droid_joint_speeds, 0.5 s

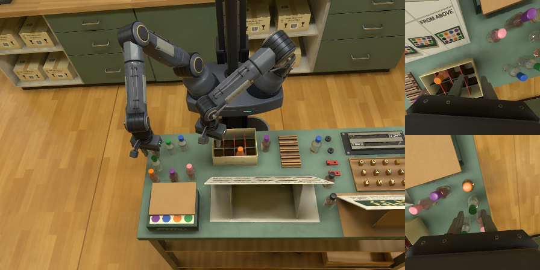R joints 22 23 12 95 -28 61 13, 460 -346 131, 0 0 -100, -19 -98 0, 40. L joints -33 48 15 82 -27 69 36, 426 -94 153, 0 1 -100, -38 -92 -1, 40. Torso joints 502. Base. Camera 1120 -7 1255, -55 -10 -83, -3 99 -10

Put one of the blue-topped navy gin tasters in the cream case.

[0.00, 0.00, 0.00, 0.00, 0.00, 0.00, 0.00, 0.63, -0.17, 0.32, 0.04, -0.36, -0.03, 0.07, -0.02, 0.64, 0.000, 0.000, 0.000, 0.000]
